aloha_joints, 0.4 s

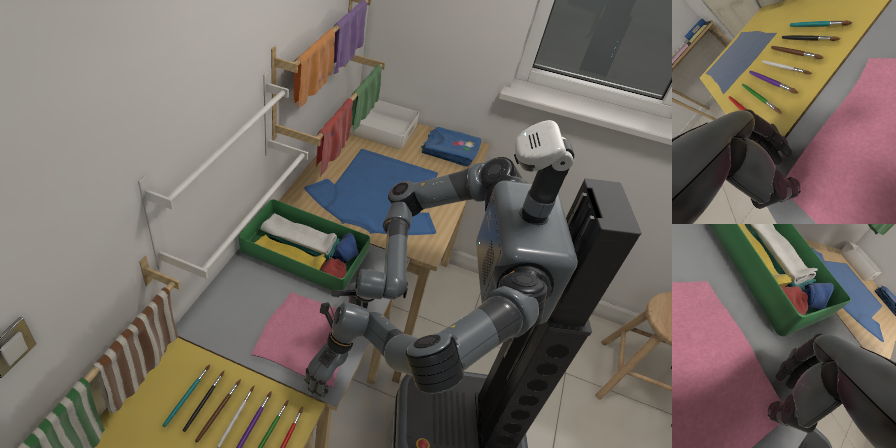R joints 55 23 -76 105 54 -115 173, 441 7 28, -1 19 -98, 12 -98 -19, 28, tips 17 25 124, 25 69 125, 6 69 124, -15 69 121. L joints 83 69 -115 121 53 -68 138, 507 239 31, -11 -16 -98, -57 -80 19, 29, tips 17 -24 124, 26 -69 125, 6 -70 125, -15 -70 121. Torso joints 618. Base. Camera 465 1039 1346, 4 -73 -68, -99 -12 7
[1.455, 1.203, -2.009, 2.120, 0.918, -1.186, 2.411, 0.30, 0.017, -0.024, 0.124, 0.026, -0.069, 0.125, 0.006, -0.070, 0.125, -0.015, -0.070, 0.121, 0.957, 0.403, -1.332, 1.834, 0.935, -2.011, 3.011, 0.29, 0.017, 0.025, 0.124, 0.025, 0.069, 0.125, 0.006, 0.069, 0.124, -0.015, 0.069, 0.121, 0.618, 0.000, 0.000, 0.000]

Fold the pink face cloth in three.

[1.509, 1.278, -2.055, 2.223, 0.768, -1.182, 2.277, 0.37, 0.017, -0.021, 0.124, 0.026, -0.073, 0.125, 0.006, -0.073, 0.125, -0.015, -0.073, 0.121, 1.122, 0.426, -1.436, 1.903, 1.019, -2.015, 2.930, 0.38, 0.017, 0.020, 0.124, 0.026, 0.073, 0.125, 0.006, 0.074, 0.124, -0.015, 0.073, 0.121, 0.616, 0.000, 0.000, 0.000]
